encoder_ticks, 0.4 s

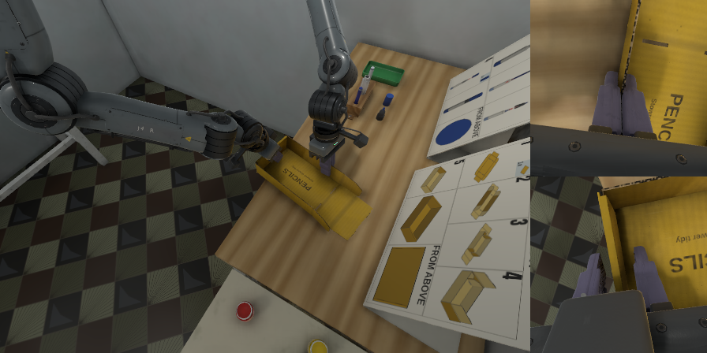R joints -3 21 -41 84 -34 -37 -2, 291 -35 826, 11 45 -89, 97 -24 0, 32. L joints 32 5 -70 53 -32 -45 -98, 456 -10 828, 22 -9 -97, -23 -97 4, 5. Torso joints 660. Base. Camera 530 -448 1445, -30 45 -84, 86 50 -4
2015,2282,1579,3002,1662,1631,2028,32,2416,2107,1249,2654,1686,1533,936,5,660,0,0,2048

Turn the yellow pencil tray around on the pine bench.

2064,2226,1531,2982,1661,1391,2071,39,2416,2107,1249,2654,1686,1534,936,0,660,0,0,2048
